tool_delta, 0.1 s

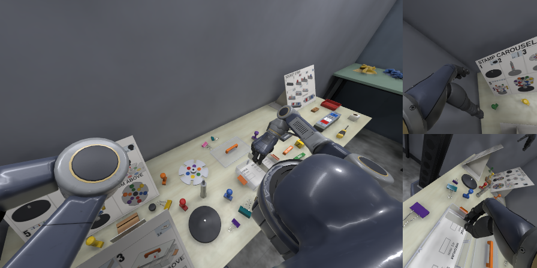R 270 557 415, -5 100 -4, -81 -6 -58, 0, tips 15 39 124, 24 51 125, 5 51 125, -10 43 56, -22 41 51. L -491 294 65, -1 100 0, 81 0 -58, 96, tips 15 12 123, 21 -106 124, 4 -106 125, -13 -107 122, -28 -104 102. Base. Camera 668, 0 68 73, 100 0 0

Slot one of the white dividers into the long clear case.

R503485516501500501501t501515494i498491496m500493497r500500500l500501500 L500500500 B500500500
